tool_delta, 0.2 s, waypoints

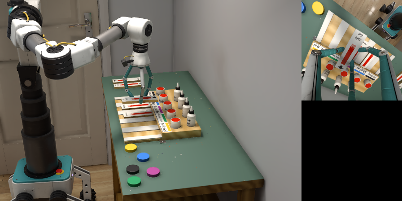R -54 726 1558, -4 100 -1, -22 0 98, 46, tips 0 -33 199, 24 14 199, -24 14 199. Base. Camera 842, 0 43 90, 100 1 0

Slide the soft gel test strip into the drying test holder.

R512440504501501502485t500514497i496490498m504490498 B500500500
